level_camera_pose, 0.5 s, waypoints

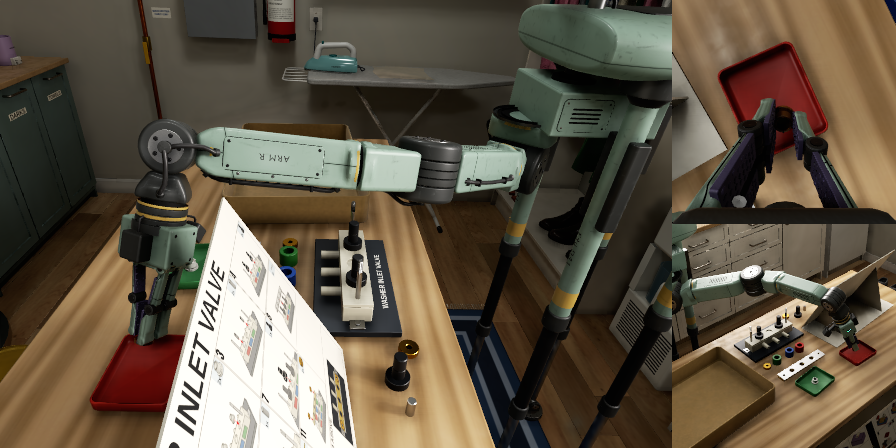R -244 438 435, -17 91 -37, -91 0 41, 16. Base. Camera 1383, 2 52 85, 100 -4 0
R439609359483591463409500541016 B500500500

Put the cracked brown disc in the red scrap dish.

R441615359483591463409500541009
